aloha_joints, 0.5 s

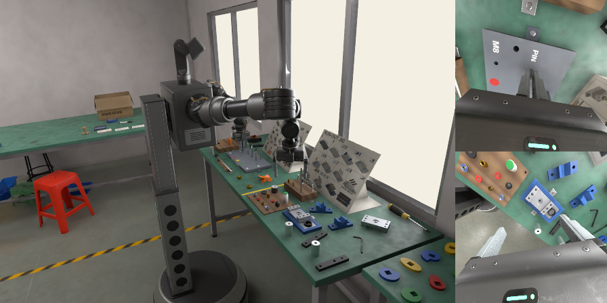R joints 123 66 -134 131 -72 1 -86, 367 -426 217, 0 0 -100, 82 -57 0, 110. L joints 83 49 -115 98 -60 -9 48, 470 381 47, 0 0 -100, 100 1 0, 7. Torso joints 814. Base. Camera -257 -1482 810, 30 88 -36, 94 -34 -7
[1.443, 0.860, -2.015, 1.711, -1.045, -0.153, 0.834, 0.06, 2.143, 1.160, -2.334, 2.278, -1.258, 0.020, -1.496, 1.00, 0.814, 0.000, 0.000, 0.000]

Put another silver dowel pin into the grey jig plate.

[1.440, 0.858, -2.016, 1.708, -1.041, -0.154, 0.833, 0.16, 2.144, 1.161, -2.333, 2.279, -1.259, 0.020, -1.496, 1.00, 0.814, 0.000, 0.000, 0.000]
